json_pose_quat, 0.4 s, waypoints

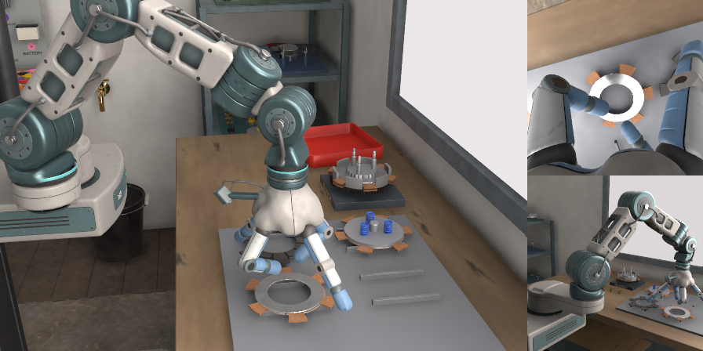R 468 -337 59, 0 0 -100, 85 53 0, 30, tips 0 -24 127, 124 0 138, 0 25 128, -124 0 138. Base. Camera 355 -1121 582, 9 91 -41, 99 -11 -2
{"arm": {"position": [0.468, -0.337, 0.059], "rotation": [0.000, -0.486, -0.874, 0.001], "gripper": 0.030, "thumb": [0.000, -0.024, 0.127], "index": [0.124, 0.000, 0.138], "middle": [0.000, 0.025, 0.128], "ring": [-0.124, 0.000, 0.138]}, "base": [0.000, 0.000, 0.000]}

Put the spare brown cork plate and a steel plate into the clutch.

{"arm": {"position": [0.472, -0.335, 0.058], "rotation": [0.001, -0.488, -0.873, 0.000], "index": [0.123, 0.000, 0.138], "ring": [-0.125, 0.000, 0.138]}}
